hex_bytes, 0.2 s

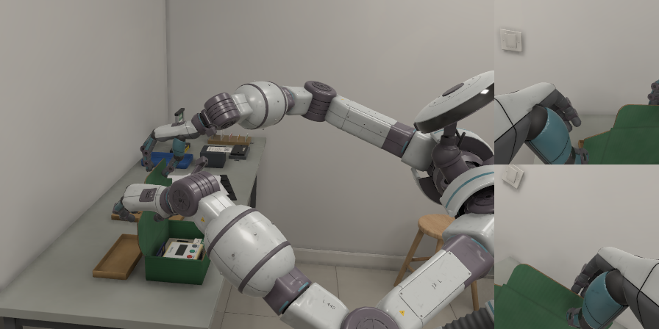R -245 477 1383, -33 94 2, -94 -33 10, 27, tips 21 35 153, 30 81 154, 6 83 154. L -240 519 1147, -14 73 67, 98 19 -1, 42, tips 22 -27 153, 30 -89 154, 6 -89 154. Base. Camera 764, 1 32 95, 100 -3 0

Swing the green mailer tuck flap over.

8077F8810800800800C857FA7E07FC80D8157FB800800800800800800800800800A66800800800800800800800800800800800800
